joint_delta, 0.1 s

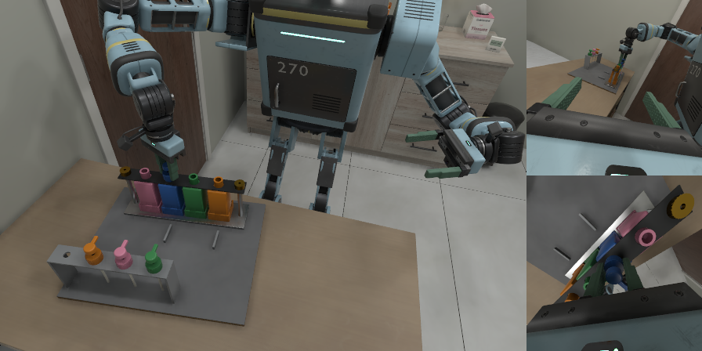R joints 125 47 -120 101 -82 70 71, 491 -276 956, 0 0 -100, -37 -93 0, 31. L joints -4 36 36 122 -54 77 -59, 331 324 1052, 38 -92 -7, -92 -39 8, 110. Torso joints 469. Base. Camera 1041 139 1560, -70 -20 -69, -30 95 3

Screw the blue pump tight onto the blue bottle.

R500500500500499501517491 B500500500
